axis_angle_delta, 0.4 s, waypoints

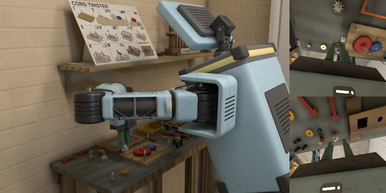R 373 -298 69, 0 -1 -100, 0 -100 1, 31. L 430 195 97, 0 0 -100, -5 -100 0, 19. Base. Camera -363 1039 540, 61 -76 -21, -78 -63 -1

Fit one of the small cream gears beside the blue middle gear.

right position: 0.0 0.0 0.0; rotation: 0.88 0.46 -0.08 0.1
left position: -3.7 -14.5 -0.2; rotation: 0.00 -0.04 -1.00 9.0; gripper: 0.0
base: 0.0 0.0 0.0
